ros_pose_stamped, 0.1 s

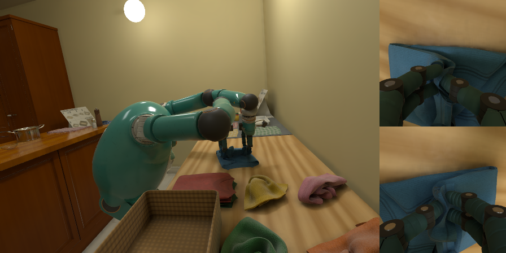R 399 -96 851, 2 35 -93, 4 93 35, 0, tips 0 -7 145, 12 10 147, -12 10 146. L 513 -98 847, 1 35 -94, -5 -94 -35, 0, tips 0 5 145, 12 -9 147, -12 -11 146. Base. Camera 256 -1035 1156, 0 98 -18, 99 -2 -12
right_pose: {position: {x: 0.3987, y: -0.0955, z: 0.8508}, orientation: {x: 0.021, y: 0.983, z: 0.180, w: 0.006}}
right_gripper: {position: 0.0000}
right_thumb: {thumb_x: 0.0000, thumb_y: -0.0065, thumb_z: 0.1450}
right_index: {index_x: 0.0115, index_y: 0.0105, index_z: 0.1468}
right_middle: {middle_x: -0.0115, middle_y: 0.0104, middle_z: 0.1462}
left_pose: {position: {x: 0.5131, y: -0.0978, z: 0.8474}, orientation: {x: -0.984, y: 0.026, z: 0.002, w: 0.178}}
left_gripper: {position: 0.0000}
left_thumb: {thumb_x: 0.0000, thumb_y: 0.0052, thumb_z: 0.1449}
left_index: {index_x: 0.0115, index_y: -0.0086, index_z: 0.1470}
left_middle: {middle_x: -0.0115, middle_y: -0.0106, middle_z: 0.1456}
base: {forward: 0.0000, left: 0.0000, turn_left: 0.000}

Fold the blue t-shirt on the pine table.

right_pose: {position: {x: 0.3988, y: -0.0971, z: 0.8493}, orientation: {x: 0.024, y: 0.983, z: 0.182, w: 0.006}}
right_thumb: {thumb_x: 0.0000, thumb_y: 0.0241, thumb_z: 0.1240}
right_index: {index_x: 0.0115, index_y: -0.0154, index_z: 0.1331}
right_middle: {middle_x: -0.0115, middle_y: -0.0138, middle_z: 0.1338}
left_pose: {position: {x: 0.5128, y: -0.0996, z: 0.8461}, orientation: {x: -0.983, y: 0.026, z: 0.000, w: 0.181}}
left_thumb: {thumb_x: 0.0000, thumb_y: -0.0249, thumb_z: 0.1241}
left_index: {index_x: 0.0115, index_y: 0.0178, index_z: 0.1326}
left_middle: {middle_x: -0.0115, middle_y: 0.0119, middle_z: 0.1343}
